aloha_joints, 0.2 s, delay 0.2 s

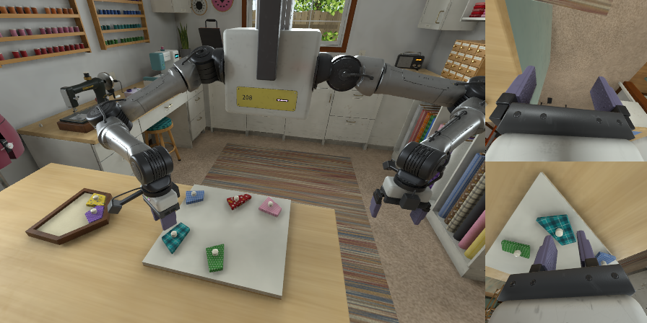R joints 62 42 -75 105 -111 91 91, 495 -194 933, 0 0 -100, -52 -86 0, 36. L joints 6 85 -29 130 71 -76 44, 320 412 938, 0 0 -100, 0 100 0, 94. Torso joints 467. Base. Camera 873 116 1398, -82 -20 -54, -25 97 1
[0.111, 1.482, -0.511, 2.262, 1.240, -1.327, 0.760, 1.00, 1.075, 0.731, -1.302, 1.837, -1.945, 1.594, 1.596, 0.39, 0.467, 0.000, 0.000, 0.000]

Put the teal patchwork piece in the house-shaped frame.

[0.111, 1.483, -0.511, 2.262, 1.241, -1.325, 0.759, 1.00, 1.065, 0.686, -1.312, 1.816, -1.965, 1.591, 1.621, 0.39, 0.467, 0.000, 0.000, 0.000]
